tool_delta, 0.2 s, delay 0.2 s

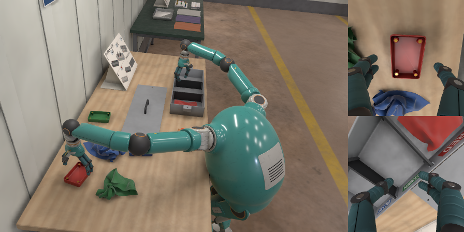R 134 941 1770, 0 100 -1, -74 0 -67, 51, tips 0 -34 145, 12 33 147, -12 33 146. L -369 1017 957, 0 100 0, -95 0 33, 116, tips 0 67 146, 12 -65 147, -12 -66 147. Base. Camera 1087, 5 58 81, 100 -8 0

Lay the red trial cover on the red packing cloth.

R500500500500500500499t500500500i500501500m500501500 L499501505500500500499t500500500i500500500m500500500 B500500500
